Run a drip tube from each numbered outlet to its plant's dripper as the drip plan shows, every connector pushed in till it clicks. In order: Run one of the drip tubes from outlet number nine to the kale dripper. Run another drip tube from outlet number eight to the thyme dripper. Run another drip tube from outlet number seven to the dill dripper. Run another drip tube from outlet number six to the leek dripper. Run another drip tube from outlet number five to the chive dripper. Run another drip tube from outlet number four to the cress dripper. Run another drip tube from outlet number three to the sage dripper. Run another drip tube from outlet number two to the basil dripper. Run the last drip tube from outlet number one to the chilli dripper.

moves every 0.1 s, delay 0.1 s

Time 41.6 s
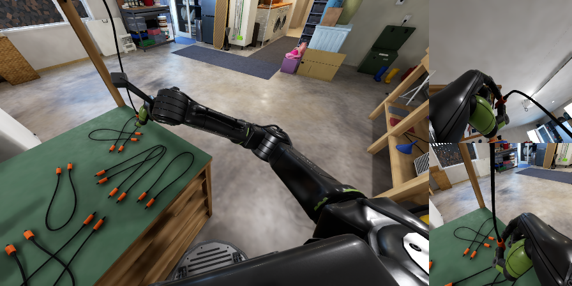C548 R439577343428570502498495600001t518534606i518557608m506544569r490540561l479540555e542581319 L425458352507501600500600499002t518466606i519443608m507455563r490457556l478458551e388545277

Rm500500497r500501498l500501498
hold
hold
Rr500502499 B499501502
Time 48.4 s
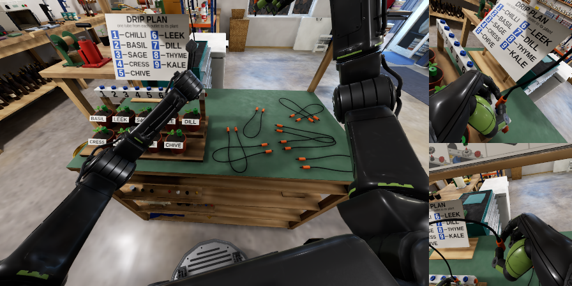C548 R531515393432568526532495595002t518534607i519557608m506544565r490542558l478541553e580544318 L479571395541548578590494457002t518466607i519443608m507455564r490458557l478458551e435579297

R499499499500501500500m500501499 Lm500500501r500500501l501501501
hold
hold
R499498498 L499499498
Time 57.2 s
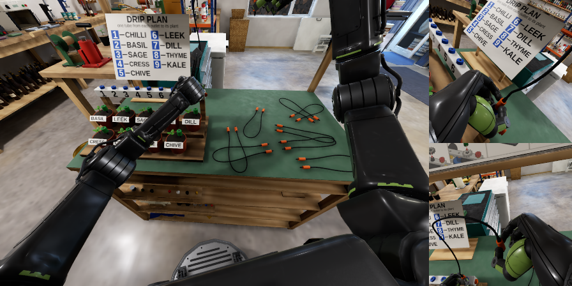C548 R530515393432568527532495594002t518533606i519557608m506545564r490542558l478541553e580544318 L481575401542548577588500452003t518469606i519445608m507457573r490460566l479461560e435578298

Lt501490495m500500497r500500497l501500497
Lt500489495i501514492m500500497r500500497l501499497
Lm500500497r500500497
Lm500500497r500500497l500500498
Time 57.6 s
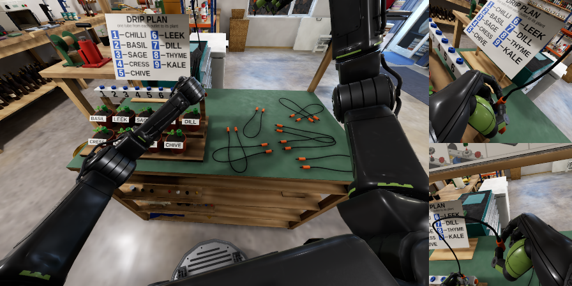C548 R530515393432568527532495594002t518533606i519557608m506545564r490542558l478541553e580544318 L482575401542548577588500452001t518466606i521445608m507457569r490460562l479461556e435578298

Lm500500497r500499497l500500498
hold
L499501498500500501500t502484491i503518487m500499497l500499498
Rt499503498 L500503497501500503500t502481488i504521484r499499498
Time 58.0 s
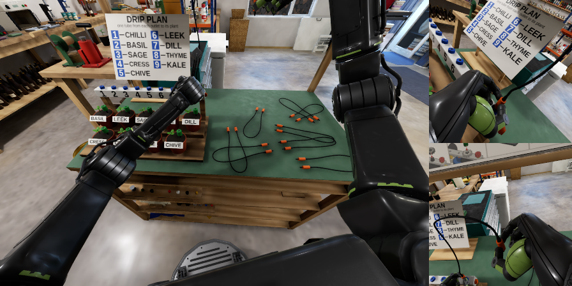C548 R530515393432568527532495594002t518533606i519557608m506545564r490542558l478541553e580544318 L481575401542548577588500452001t518466607i519445609m507457566r491459558l479460553e435578298

L500505497502500504500l500499499
L499506498502500504500t502481488m500499499r500499499l500499499
L499508498501500504500r500498499
L499509498501500505500
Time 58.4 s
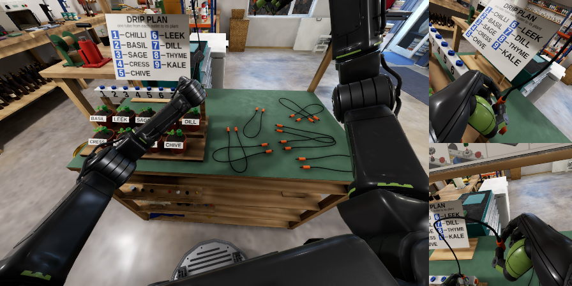C548 R530515393432568527532495594002t518534606i519557608m506545564r490542558l478541553e580544318 L482576401540548578587505452001t518466606i519444609m507455563r490458556l478459551e435578297

L499511498502500505500
L498512498502500504500
L499513498501500504500
L499512499501500504500
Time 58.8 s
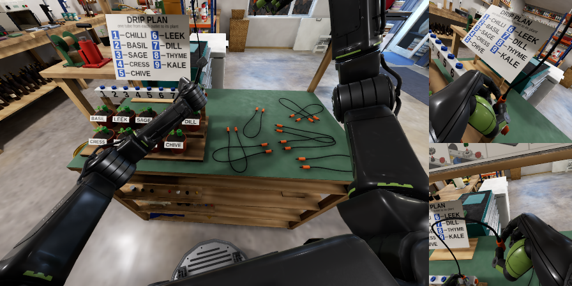C548 R530515394432568527532495594002t518534606i519557608m506545564r490542558l478541553e580544318 L481577401537548580587513452001t520466606i519444609m507455563r490457556l478458551e435580297

L499512498500500504500
hold
hold
L499511499499499500500
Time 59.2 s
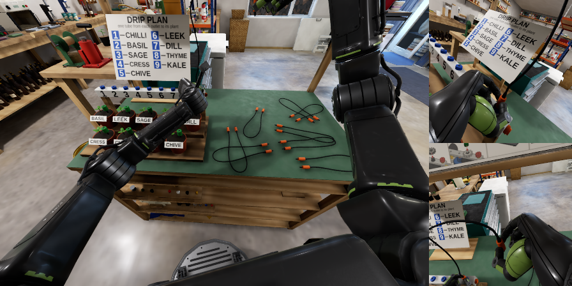C548 R530515394432568527532495594002t518534606i519557608m506545564r490542558l478541553e580544319 L481578401535547581586519452001t522465606i519444609m507455563r490457556l478458551e434580297

L499499499500500500500
hold
hold
hold
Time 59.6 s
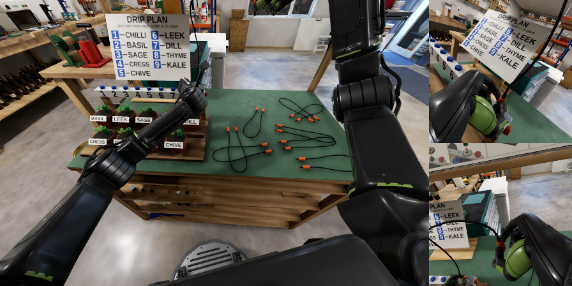C548 R530515394432569527532495594002t518534606i519557608m506545564r490542558l478541553e580544318 L481577401535548580586518452001t521465606i519444609m507455563r490457556l478458551e434580297

L499498498
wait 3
Lt500481488
Lt499490494i502512493
Lt500500499i500501500
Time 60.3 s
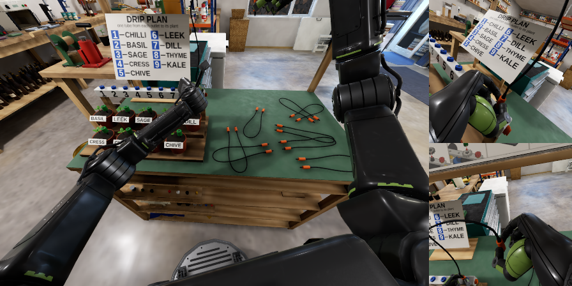C548 R530515393432568527532495594002t518534606i519557608m506545564r490542558l478541553e580544318 L481577400535548581586518452001t521466606i519444609m507455563r490457556l478458551e434580297

Lt500502500i499498500
Lt500504500i499497499
Lt499508500i499490498m500501503r500501502l500501501
Lt497509501i498490499m500501507r500504504l501503503
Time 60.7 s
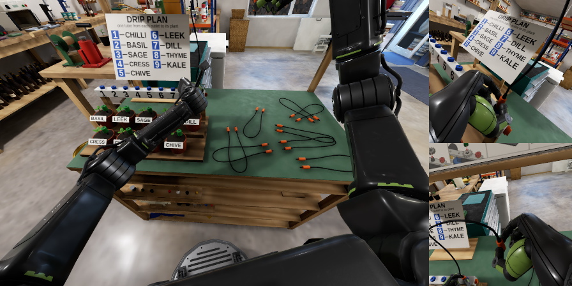C548 R530515393432568527532495594002t518534606i519557608m506545564r490542558l478541553e580544318 L481577400535548581586518452005t521468606i519442609m507455563r490457556l478458551e434580297

Lt497502500i499494499m500502507r500501505l500502505
Lt498498500i499500500m500500506r500501503
Lm500500504r500500502l500500502
Lt499498500i500501500m500500503r500500502l501500502
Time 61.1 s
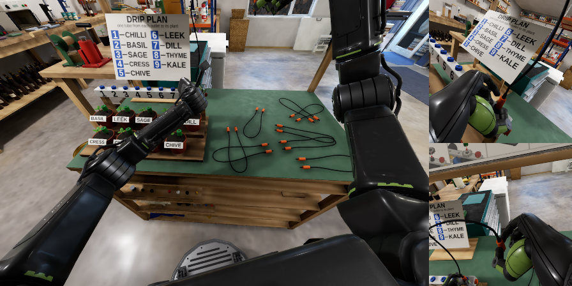C548 R530515393432568527532495594002t518534606i519557608m506545564r490542558l478541553e580544318 L481577400535548581586519452013t518473606i517434608m507457571r490459561l478461556e434580297

Lr500500502
Lr500500502l501500502
L497502494r500500502l500500502
L493507486499499500500r500500502
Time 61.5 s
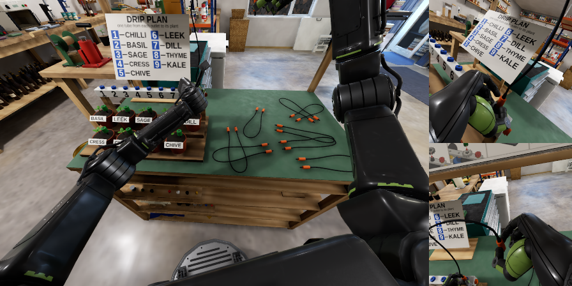C548 R530515393432568527532495594002t518534606i519557608m506545564r490542558l478541553e580544318 L481577400535548581586519452011t517471606i517434608m507457574r490459563l479461558e434580297

L488501477r500500502l500500501
L483485468
L479472463e470498493
L476466463499500500500
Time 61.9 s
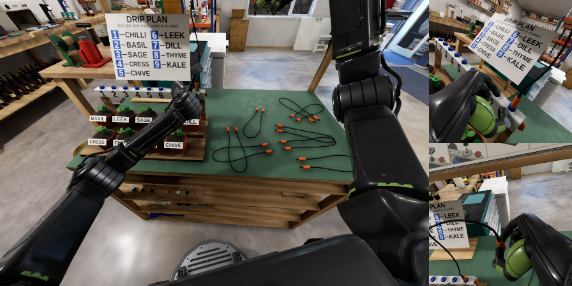C548 R530515393432568527532495594002t518534606i519557608m506545564r490542558l478541553e580544318 L476575389534548581586518453011t517471606i517434608m507457574r490459566l479461559e427584294

L471467467497499500500
L463472471496498500500
L457477473494498499500e470489490
L455481474493498499500e469488488
